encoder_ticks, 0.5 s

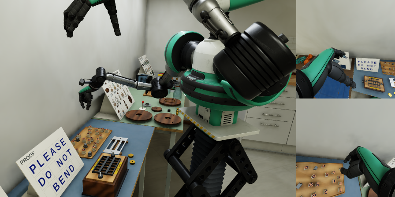R joints 1 41 10 105 12 -86 55, 438 -499 175, 1 1 -100, 55 -83 0, 9, tips 15 29 124, 15 63 125, 6 44 75, -10 40 66, -22 39 60. L joints 103 43 -56 105 83 -95 68, 453 84 596, 0 -35 -94, -100 0 0, 96, tips 15 12 123, 21 -106 124, 4 -106 125, -13 -107 122, -28 -104 102. Torso joints 347. Base. Camera 524 677 611, -34 -89 -31, -94 34 6
2059,2512,2167,3248,2183,1069,2677,9,15,29,124,15,63,125,6,44,75,-10,40,66,-22,39,60,3214,2535,1413,3245,2990,968,2822,96,15,12,123,21,-106,124,4,-106,125,-13,-107,122,-28,-104,102,347,0,0,2048

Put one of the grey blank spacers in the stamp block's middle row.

2130,2426,2016,3082,2085,1219,2702,10,15,29,124,14,65,125,6,44,75,-10,40,67,-21,38,60,3215,2535,1413,3246,2991,968,2822,96,15,12,123,21,-106,124,4,-106,125,-13,-107,122,-28,-104,102,347,0,0,2048
